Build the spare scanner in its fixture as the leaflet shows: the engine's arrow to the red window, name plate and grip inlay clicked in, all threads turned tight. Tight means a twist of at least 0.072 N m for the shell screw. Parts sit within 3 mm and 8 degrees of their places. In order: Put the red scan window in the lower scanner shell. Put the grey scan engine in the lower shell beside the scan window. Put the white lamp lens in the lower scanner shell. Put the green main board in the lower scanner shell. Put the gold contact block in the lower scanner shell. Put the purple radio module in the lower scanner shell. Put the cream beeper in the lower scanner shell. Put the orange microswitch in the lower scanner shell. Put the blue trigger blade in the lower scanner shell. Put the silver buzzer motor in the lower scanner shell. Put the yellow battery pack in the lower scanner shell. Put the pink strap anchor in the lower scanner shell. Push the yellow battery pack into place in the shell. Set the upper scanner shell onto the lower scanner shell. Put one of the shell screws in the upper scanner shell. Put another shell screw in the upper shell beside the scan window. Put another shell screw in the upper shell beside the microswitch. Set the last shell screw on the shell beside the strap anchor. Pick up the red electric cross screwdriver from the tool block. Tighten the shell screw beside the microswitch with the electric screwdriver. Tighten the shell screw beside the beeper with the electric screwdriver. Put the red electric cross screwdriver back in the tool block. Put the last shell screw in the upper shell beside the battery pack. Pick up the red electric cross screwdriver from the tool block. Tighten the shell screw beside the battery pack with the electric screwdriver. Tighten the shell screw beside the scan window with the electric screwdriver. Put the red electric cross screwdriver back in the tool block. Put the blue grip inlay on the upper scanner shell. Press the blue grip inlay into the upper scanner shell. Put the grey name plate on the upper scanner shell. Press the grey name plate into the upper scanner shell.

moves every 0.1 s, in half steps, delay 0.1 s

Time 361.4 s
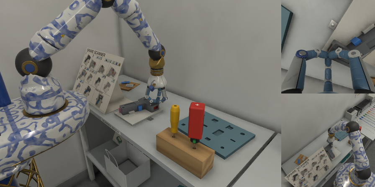C524 R515611460500600500435500576003t500490632i508505631m493504632e470489427

hold
R500506500t500504497i497498499m503497498
R498514499
R500514500
R500510500
hold
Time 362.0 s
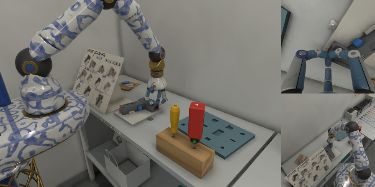C524 R515613460499600500435500576002t500491632i508505632m492504632e471490427

hold
Rt500502499i497498497m504498497
hold
Ri497498498m503498498
Rt500501499i499499499m501499499
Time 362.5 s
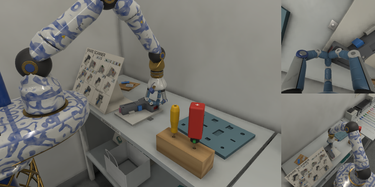C524 R515613460500600500435500576002t500491632i508505632m493504632e471490427

Rt500500499i499500500m499500500
Rt500499500i501501500
Rt500497500i502502500m497502500
Rt500496500i503502500m497502500
Rt500494500i506503500m494504500
